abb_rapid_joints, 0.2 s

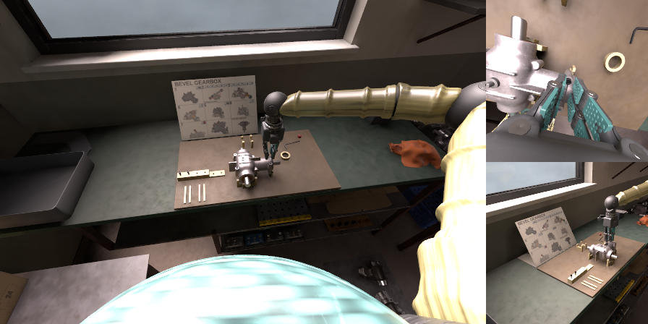R joints 99 41 69 107 93 74 61, 712 -134 125, -1 1 -100, 6 -100 -1, 14. Torso joints 708. Base. Head -2 49. Camera 127 -3 734, 66 -2 -75, -3 -100 0
MoveAbsJ [98.8,40.8,69.4,106.7,93.1,73.8,60.6], vmax, fine, tool0;
g_MoveTo 14.4;
Set_torso [708.4];
Set_base [0.0,0.0,0.0];
Set_head [-1.8,48.8];

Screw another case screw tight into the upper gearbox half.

MoveAbsJ [99.0,40.9,69.1,106.9,92.7,73.5,47.8], vmax, fine, tool0;
g_MoveTo 13.0;
Set_base [0.1,0.0,-0.1];
Set_head [-1.7,48.8];
